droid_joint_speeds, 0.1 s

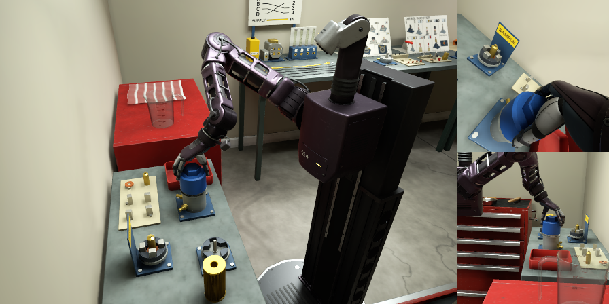R joints 134 43 -139 136 61 -66 111, 434 -162 132, -1 0 -100, 97 -26 0, 75, tips 13 -3 105, 18 85 105, 3 84 105, -11 80 102, -24 80 90. Torso joints 644. Base. Camera 689 590 703, -38 -76 -53, -90 45 0

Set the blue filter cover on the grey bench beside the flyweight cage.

[-0.32, 0.80, 0.44, -0.30, 0.61, 0.91, -2.95, 0.25, 0.000, 0.000, 0.000, 0.000, 0.000, 0.000, 0.000, 0.000, 0.000, 0.000, -0.038, -0.001, 0.000, 0.000, 0.000, -0.003, 0.000, 0.000, 0.00]
